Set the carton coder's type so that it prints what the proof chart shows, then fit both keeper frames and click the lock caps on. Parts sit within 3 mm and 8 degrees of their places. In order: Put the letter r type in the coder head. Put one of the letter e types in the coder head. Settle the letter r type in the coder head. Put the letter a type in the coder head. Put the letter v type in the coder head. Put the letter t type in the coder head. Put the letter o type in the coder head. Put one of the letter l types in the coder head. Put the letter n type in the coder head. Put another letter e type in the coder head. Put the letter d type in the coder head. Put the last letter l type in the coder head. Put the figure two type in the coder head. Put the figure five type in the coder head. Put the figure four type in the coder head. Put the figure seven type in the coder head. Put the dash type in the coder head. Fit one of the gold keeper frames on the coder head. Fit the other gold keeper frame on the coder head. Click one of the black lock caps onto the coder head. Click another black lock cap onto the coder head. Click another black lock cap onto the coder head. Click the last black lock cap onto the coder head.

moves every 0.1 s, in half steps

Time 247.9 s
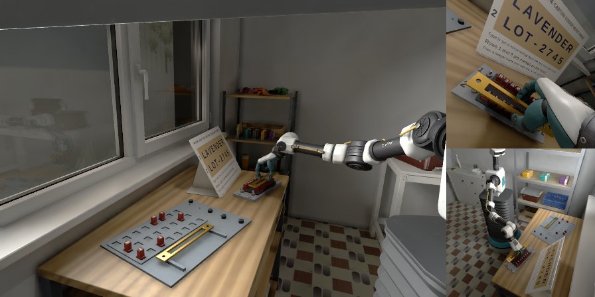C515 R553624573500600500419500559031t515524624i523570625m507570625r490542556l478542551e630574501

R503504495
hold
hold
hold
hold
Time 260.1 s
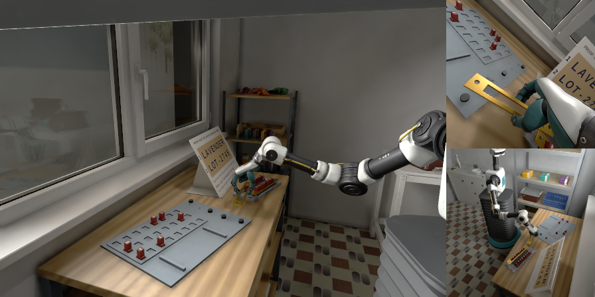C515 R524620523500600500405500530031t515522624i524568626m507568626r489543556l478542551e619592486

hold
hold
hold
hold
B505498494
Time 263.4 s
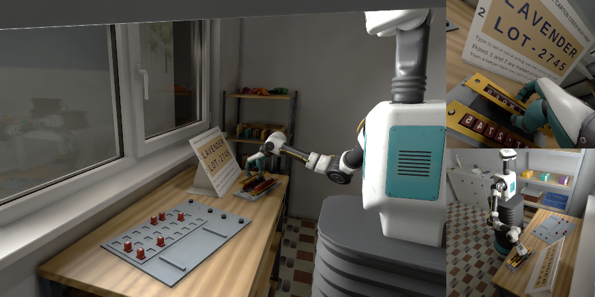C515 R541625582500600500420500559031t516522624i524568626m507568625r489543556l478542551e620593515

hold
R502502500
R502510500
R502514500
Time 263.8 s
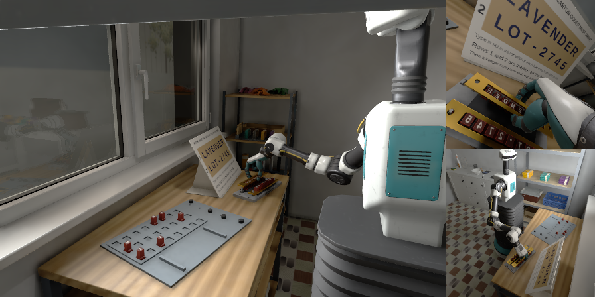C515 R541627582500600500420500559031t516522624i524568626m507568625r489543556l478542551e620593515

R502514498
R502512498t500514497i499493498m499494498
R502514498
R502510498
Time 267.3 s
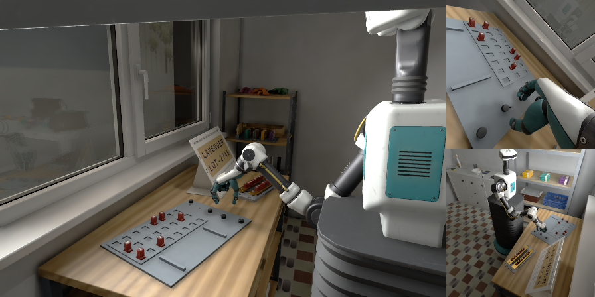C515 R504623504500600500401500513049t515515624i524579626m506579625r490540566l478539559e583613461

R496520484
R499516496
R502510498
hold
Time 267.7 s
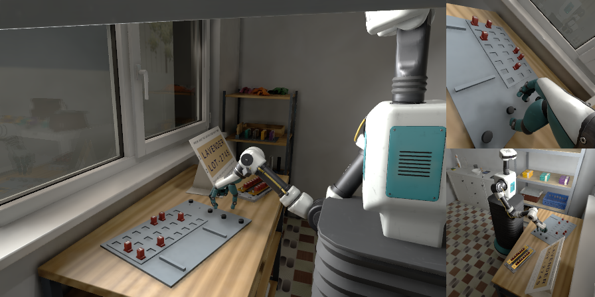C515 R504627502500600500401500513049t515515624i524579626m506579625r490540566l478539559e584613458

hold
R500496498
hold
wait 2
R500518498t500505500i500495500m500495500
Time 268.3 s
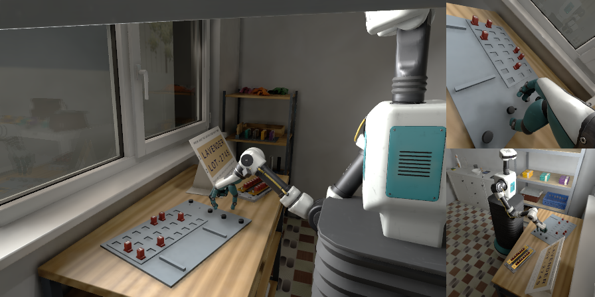C515 R504627502500600500401500513049t515515624i524579626m506578625r490540566l478539559e584613458

R500538498m500490500
R500546498t500505500i500494500m500496500
R500534498t500504500i500494500m500495500
R500522498t500504500i500494500
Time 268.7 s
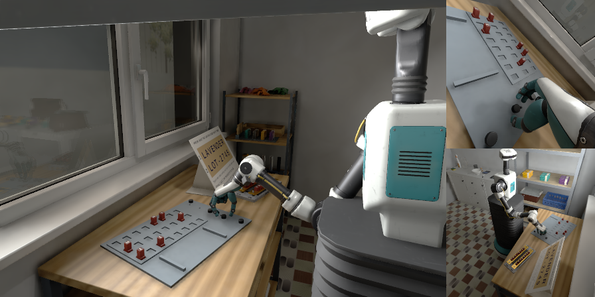C515 R503635502500600500401500513036t515520624i524572626m506571625r490540566l478539559e586615457

R502512498t500504500i500496500
Rt500501500
Rt500506499i499497499m500497499r500500499l501500499
Rt500502500i500499500m500499500r500501500l501500500
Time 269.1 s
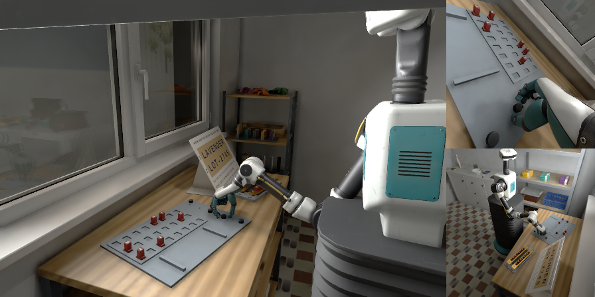C515 R503636502500600500401500513028t515525624i524567625m506568625r490540565l479539559e587615457

Ri500501500r500500501
Rr500500501l500500501
Rt500504500i500495500m501496500
Rt500505500
Rt500505500m500496500
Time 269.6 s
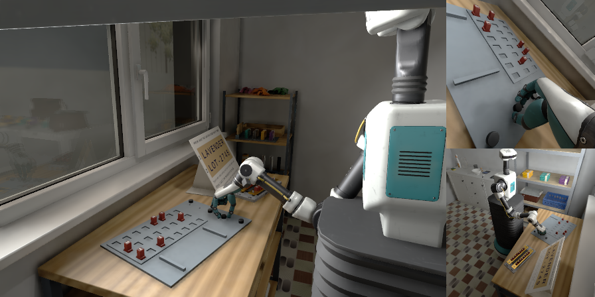C515 R503636502500600500401500513022t515528624i524565626m507565625r490540566l479539560e587615457

Rt500504500i500494500m500496500
Rt499504500i500495500m500496500
Rt499504500i500494500m500496500
Rt499500500m500498500
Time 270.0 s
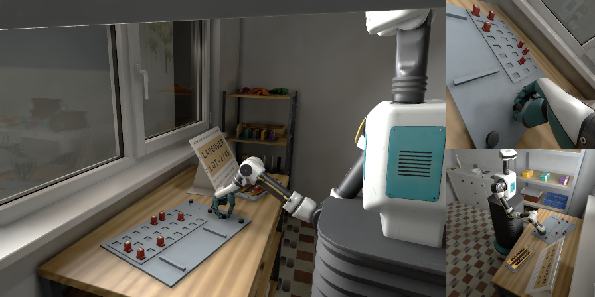C515 R503636502500600500401500513014t515531625i524559626m506562625r490540566l479539560e587615457

Rt501505498i499498499m500499499r500500499l500500499
Rt501507498i499498499m500498499r500500497l501500497
Rt502508498i499498499
Rt501506499i500497499m500497499r500500497
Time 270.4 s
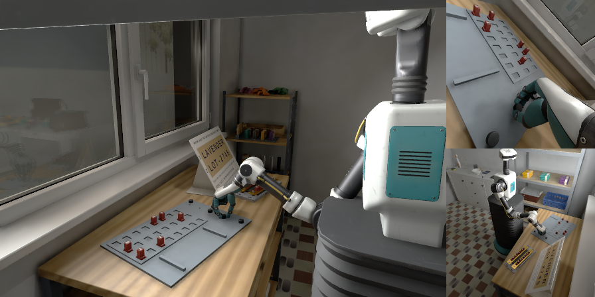C515 R503636502500600500401500513013t515532624i524559626m507562625r490540564l479539557e587615457

Rt501505499r500500497l500501498
R500492498r500501498
R500482498r500501498
R502462500
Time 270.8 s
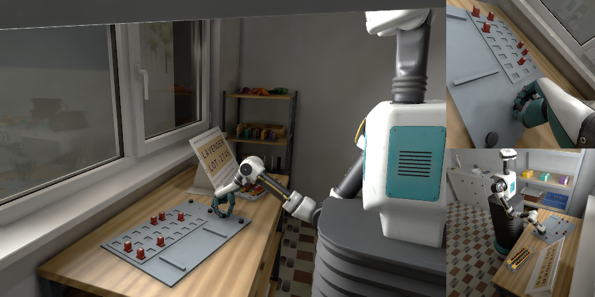C515 R503635502500600500401500513013t515532624i524559626m507562625r490541561l479540556e587615457

R502440500
R512428516500504500500
R531432544500508500500
R553450575500518498500
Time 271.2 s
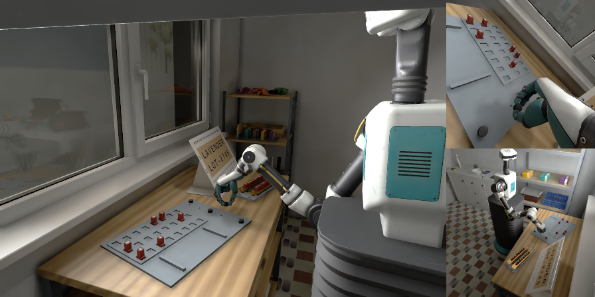C515 R507623507500600500401500516013t515532624i524559626m507562625r490541561l479540556e585614462

R566470593500528500500
R571484599500536500500
R571490599500538500500
R571492599500538500500
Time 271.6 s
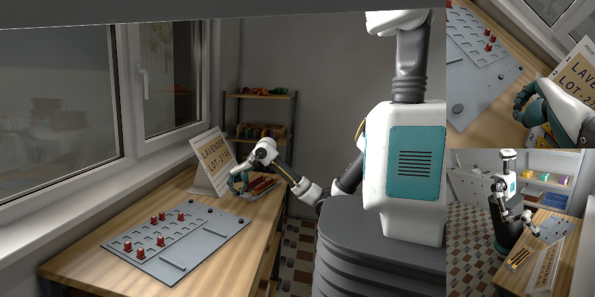C515 R520621526500600500407500538013t515532624i524559626m507562625r490541561l479540556e598614480

R571492599502538500500
R571494597502536500500
R568494595502532500500
R559498582500522500500
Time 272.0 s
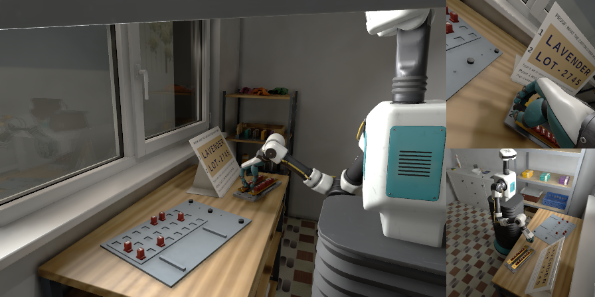C515 R533620544500600500418500557013t515532624i524559626m507562625r490541561l479540556e615609496

R546504564500512500500
R528512536
R514516514
R504516501
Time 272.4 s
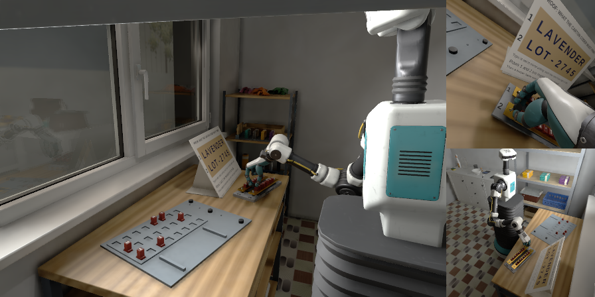C515 R538623551500600500420500560013t515532624i524559626m507562625r490541561l479540556e625603504

R500512498
R500508498
hold
hold
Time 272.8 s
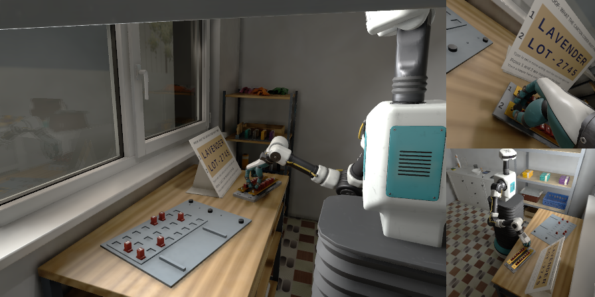C515 R538625551500600500420500560013t515532624i524559626m507562625r490541561l479540556e625604503

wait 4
R499496496
hold
hold
Rt502505499l500500499
hold
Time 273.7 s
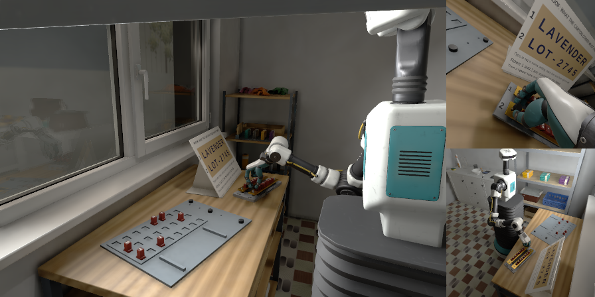C515 R537625551500600500420500560013t515532624i524559626m507562625r490541561l479540555e625604503

R500498498
R500506498
R498516498
R500518498
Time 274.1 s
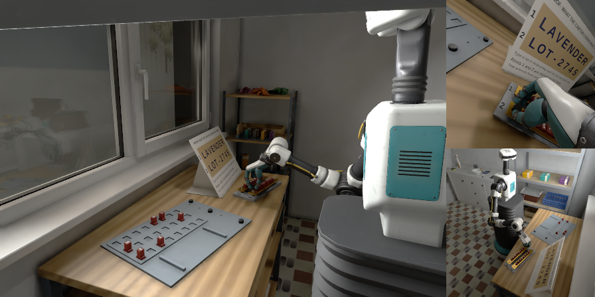C515 R537626551500600500420500560013t516531625i524559626m507561625r490541561l478540555e624605502

R500516498
R501510496
R499508496
hold
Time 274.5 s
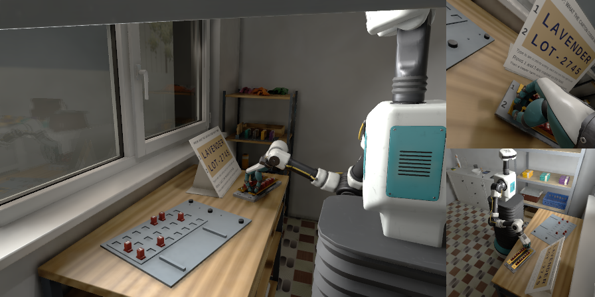C515 R537629551500600500420500560013t516531625i524559625m507561625r490541561l478540555e624606501

hold
Rt500506498
Rt500507498
Ri499497499m500497499r500501499
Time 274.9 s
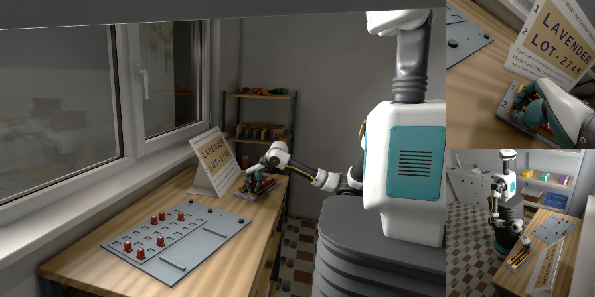C515 R537629551500600500420500560013t516531624i524558625m507561625r490541561l478540555e624606500

Rt500504500i500498500m500498500
R500496498t501500500i501500500m500499500r500499500
R500494498t501498500i500502500m500502500r500499501
R500492498t501496500i500505500m500505500
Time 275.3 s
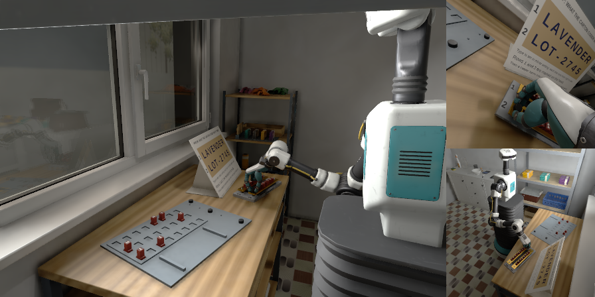C515 R537629551500600500420500560015t516530625i525559626m507561625r490541560l478540555e624606501

R500486500t500494500i499509500m500507500r500500502l500500501
R500478500t499496500l500499502
R495474505r500500502l501499503
R487476510r500500502
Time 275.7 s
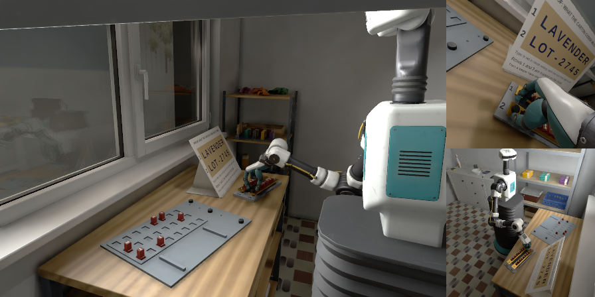C515 R537627551500600500420500560027t516525625i524567626m507568625r490541562l478539556e624605502

R480484517r500500502
R478492517r500500502l500500502
R482502513t499501500r500500502
R493510505
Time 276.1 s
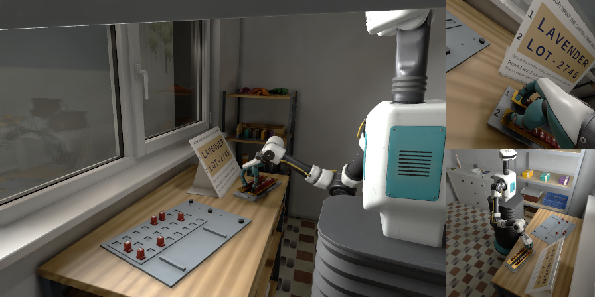C515 R533625555500600500420500560028t515525625i524568626m507568625r490540565l479539559e618605502

R498516500
R502520498
R502526498
R502534498
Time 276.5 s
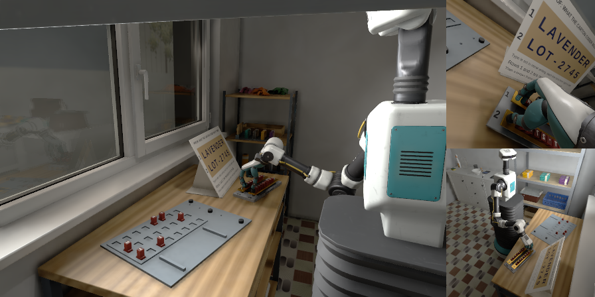C515 R533627555500600501420499559027t515526624i524568626m507568625r490541566l479539559e617605502

R502536498t501500500
hold
R502528500
R502516500
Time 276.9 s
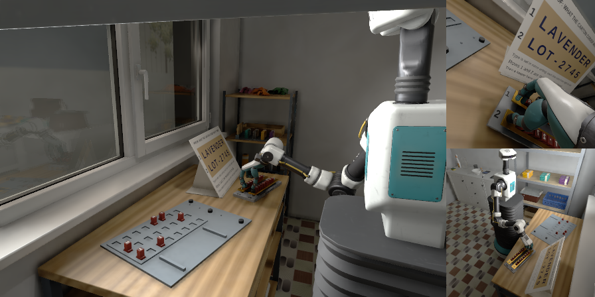C515 R533627555500600500420500559027t515526624i524568626m507568625r490541566l479539559e616605502

R504504497
R503492493
R508484489
R516482482t500499501
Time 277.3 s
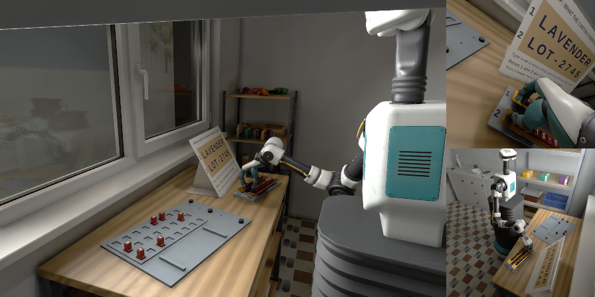C515 R533626555501600499420501560027t515526624i524568626m507568625r490541566l479539559e618605502

R523486476
R525496476
R518506483
R509514491t500500499
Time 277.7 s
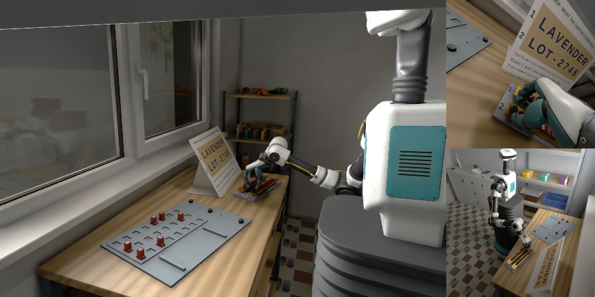C515 R537626551500600500420500560028t515525625i524568626m507568625r490541566l479539559e624605502

R502518498
R502518498
R502512498
hold
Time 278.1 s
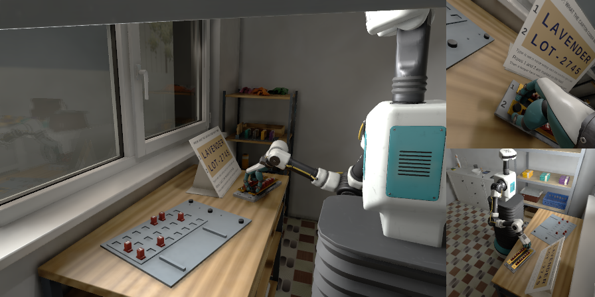C515 R537629551500600500420500560028t515525624i524568626m507568625r490541566l479539559e625606501

hold
R500496498
hold
Rt500504500i500494500m500495500
hold
Ri500494500m500495500
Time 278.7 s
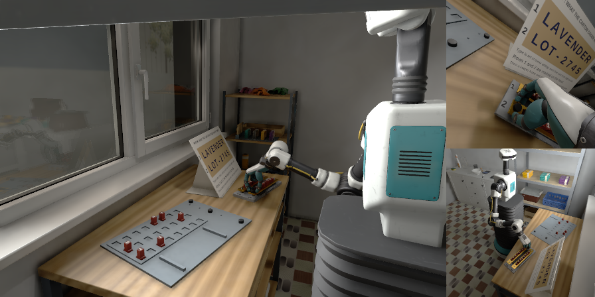C515 R537630551500600500420500560024t515527624i524565626m507566625r490541566l479539559e625606501

Rt500503501i500494500m500495500
Rt500503500i500494500m500495500
Rt499504500i500494500m500495500
Rt500501499i500498499m500499499
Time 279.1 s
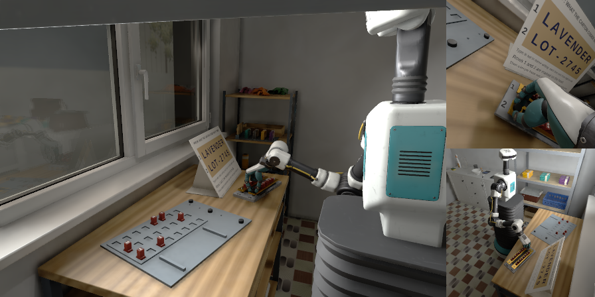C515 R537630551500600500420500560014t515530625i524559626m507560626r490541566l479539559e625606501

Rt500506498i499496498m499498498r500500499
Rt501508498i499496498m499497498r500500497l501500498
hold
Rr500500497l501500497
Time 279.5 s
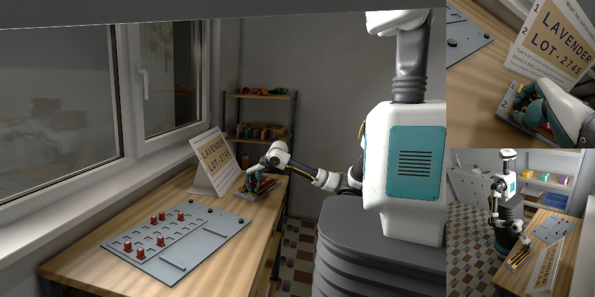C515 R537630551500600500420500560013t515531624i524559626m506560625r490541563l479539558e625606501

Rr500500497
R500494498l500500497
R500492498r499500497
R502490498
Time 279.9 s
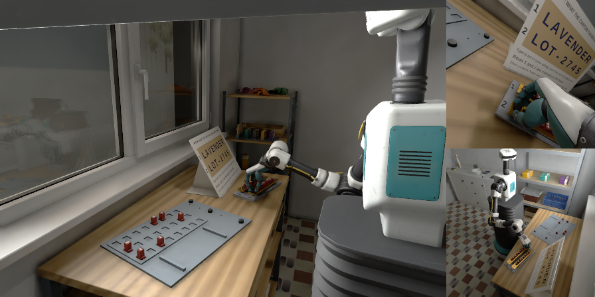C515 R537629551500600500420500560013t515531624i524559626m506560625r490540560l479539555e624606501

R502490498r500501498l500501498
hold
hold
Rt500503499i499497499m500498499
R500490498t500500499i500501500m500499500r500499501l500499501
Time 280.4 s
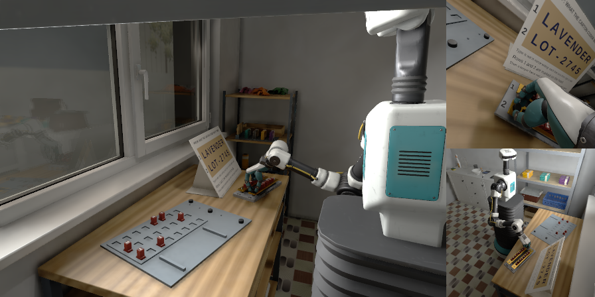C515 R537629551500600500420500560013t516531624i524559626m506560625r491541558l479540553e625606501

Rt500498500i500502500m500502500
R499488496t500496500i500504500m500505500
R501482496t500492501i500510500m500508500r499500502l500500502
R499470490500498500500t500495500m500507500
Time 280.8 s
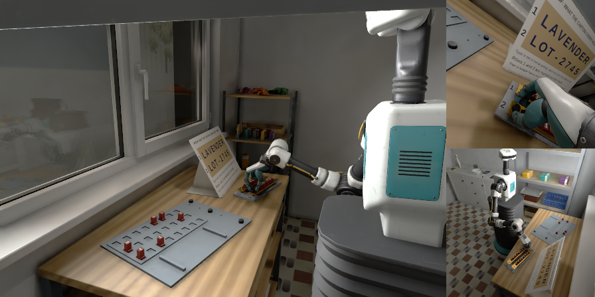C515 R537627551500600500420500560021t515528624i524564626m506565625r490540560l478539554e625605502

R491464469500492500500i499506499r500500502
R484468444500484500500i499501500r500500502l501500502
R479478428500472500500r500500502
R479488426500464500500r500500502
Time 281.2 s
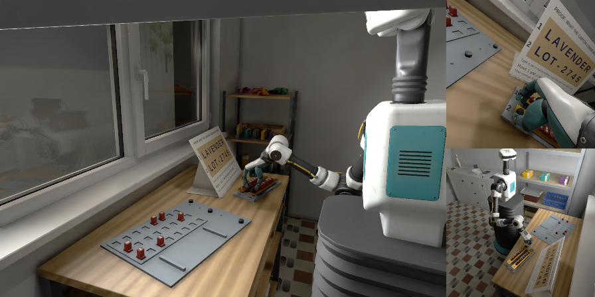C515 R535622543500600500415500552029t515525624i524569626m506569625r490540562l479539557e622607500

R480494430500458500500r500500502l500500502
R480496432500456500500r500500502
R480496432500456500500r500500502l500500502
R480496432500456500500r500500502
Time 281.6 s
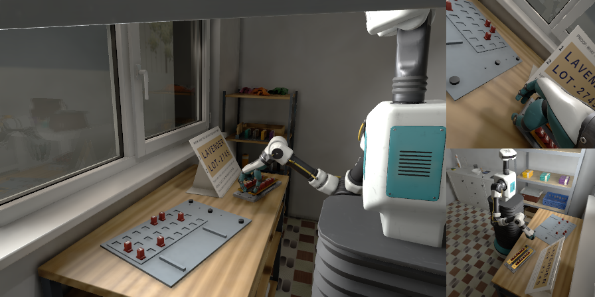C515 R531622530500600501404500527029t515525624i523569626m506569625r490540565l479539559e619610495

R480496432498458500500
R480496432498456500500
R480498432500456500500
R480498432500456500500
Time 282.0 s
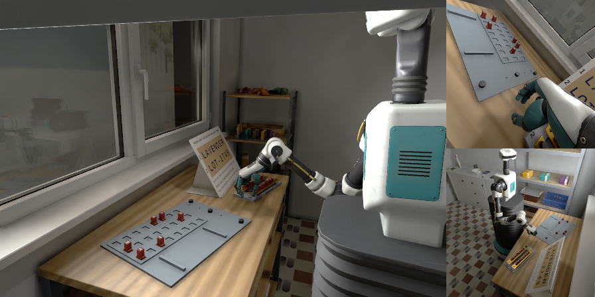C515 R527622518500600500400500499029t515525624i523569626m506569625r490540566l479539559e613612490

R480496432500458500500
R480496432498458500500
R479498424500458500500
R478500420500460500500
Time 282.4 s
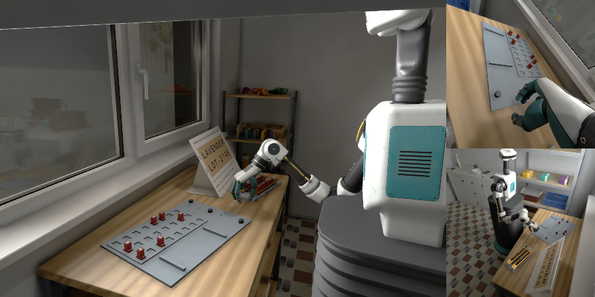C515 R523622506500600500404500472029t515525624i523569626m506569625r490540566l479539559e605615482

R479504422500474500500
R480508434500488500500
R488516457
R497520480
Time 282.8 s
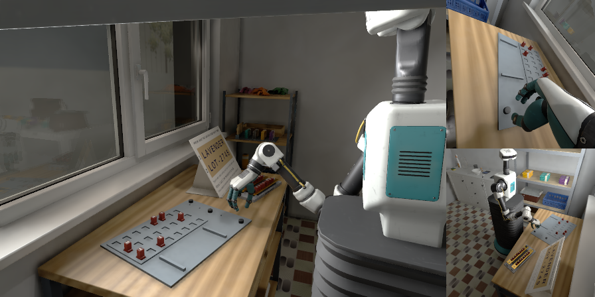C515 R519624494500600500408500460029t515525624i523569626m506569625r490540566l479539559e596617468

R501518496
R502512500
R500506498
hold
